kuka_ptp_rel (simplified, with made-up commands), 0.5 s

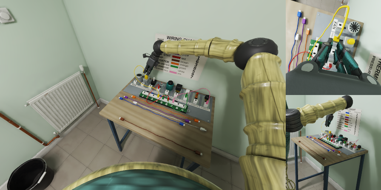R joints 107 23 63 75 -60 -56 -21, 930 -9 184, 14 34 -93, 89 -46 -3, 15. Torso joints 683. Base. Camera 132 2 685, 72 2 -69, 3 -100 0

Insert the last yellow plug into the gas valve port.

PTP_REL {A1 -6.14, A2 -1.39, A3 1.30, A4 -4.91, A5 0.82, A6 6.28, A7 -6.43}
GRIP(7.9)
